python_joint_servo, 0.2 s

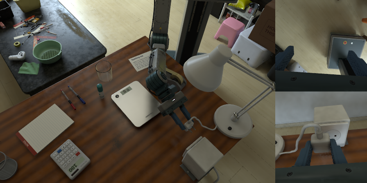R joints 36 0 74 47 -62 -48, 812 -104 881, 65 64 -40, 70 -71 0, 35. L joints -14 145 121 136 -52 22, 451 379 1078, 0 0 -100, 0 -100 0, 110. Torso joints 674. Camera 1207 -254 1641, -57 -7 -82, -12 99 0
right.servo_j([0.635, -0.002, 1.299, 0.819, -1.077, -0.841])
right.gripper.move(0.035)
left.servo_j([-0.237, 2.537, 2.108, 2.368, -0.912, 0.377])
left.gripper.move(0.110)
torso.move(0.674)

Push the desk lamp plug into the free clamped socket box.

right.servo_j([0.645, 0.003, 1.259, 0.840, -1.056, -0.868])
right.gripper.move(0.026)
